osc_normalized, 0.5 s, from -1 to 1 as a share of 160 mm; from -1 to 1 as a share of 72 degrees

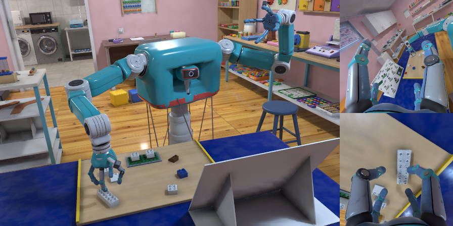R 459 -580 72, 0 2 -100, -55 -83 -2, 63, tips 0 -38 123, 38 0 123, 0 38 123, -38 0 123. L 391 187 518, 20 -98 -7, -96 -21 21, 126, tips 0 73 123, 73 0 123, 0 -73 123, -73 0 123. Base. Camera 1319 -800 658, -81 45 -37, 51 86 -6

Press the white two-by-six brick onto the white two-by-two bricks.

[0.075, -0.077, -0.072, -0.001, 0.001, -0.018, 0.00, 0.000, 0.000, 0.000, 0.000, 0.000, 0.000, 0.000, 0.000, 0.000, 0.000, 0.000, 0.000, 0.000, 0.000, 0.000, 0.000, 0.000, 0.000, -1.00, 0.000, 0.000, 0.000, 0.000, 0.000, 0.000, 0.000, 0.000, 0.000, 0.000, 0.000, 0.000, 0.000, 0.000, 0.000]
